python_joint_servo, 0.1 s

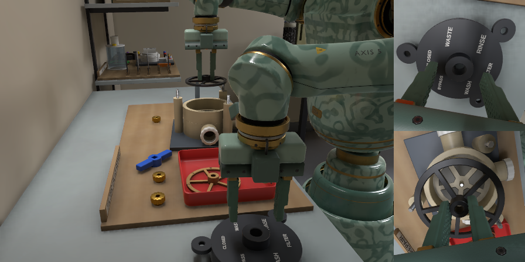R joints 112 11 -95 88 -114 107 139, 493 0 188, 0 -1 -100, -99 10 0, 23. L joints 83 73 -78 90 117 -102 -48, 490 475 81, 0 -1 -100, -99 11 0, 57. Torso joints 252. Base. Camera 621 858 372, -11 -92 -37, -99 12 -2
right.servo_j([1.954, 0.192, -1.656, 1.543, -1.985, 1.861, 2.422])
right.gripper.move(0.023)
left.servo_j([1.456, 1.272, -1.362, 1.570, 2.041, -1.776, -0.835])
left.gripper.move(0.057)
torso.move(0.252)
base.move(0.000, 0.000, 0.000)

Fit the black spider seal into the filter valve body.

right.servo_j([1.950, 0.180, -1.651, 1.540, -1.984, 1.859, 2.428])
right.gripper.move(0.000)
left.servo_j([1.453, 1.279, -1.359, 1.563, 2.038, -1.775, -0.848])
